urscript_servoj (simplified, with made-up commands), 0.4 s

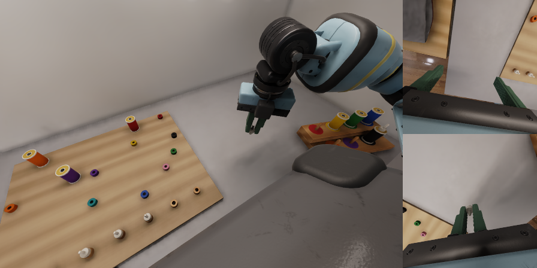R joints 118 71 -72 133 -81 101 -74, 378 -301 115, 0 0 -100, -68 -73 0, 13. L joints 63 109 -20 115 -70 93 -163, 352 507 181, 0 0 -100, 0 -100 0, 110. Torso joints 328. Base. Head -30 50. Camera 206 -38 424, 56 -32 -77, -50 -87 0
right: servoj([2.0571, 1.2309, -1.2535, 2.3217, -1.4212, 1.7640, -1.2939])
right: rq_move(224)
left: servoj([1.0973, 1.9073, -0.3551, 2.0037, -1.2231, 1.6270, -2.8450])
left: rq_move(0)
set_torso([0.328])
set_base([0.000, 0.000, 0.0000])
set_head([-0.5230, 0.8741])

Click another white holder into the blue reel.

right: servoj([2.0138, 1.5166, -1.2000, 2.2445, -1.4189, 1.7702, -1.5070])
right: rq_move(254)
left: servoj([1.0970, 1.9079, -0.3534, 2.0038, -1.2229, 1.6279, -2.8446])
set_head([-0.5220, 0.8740])
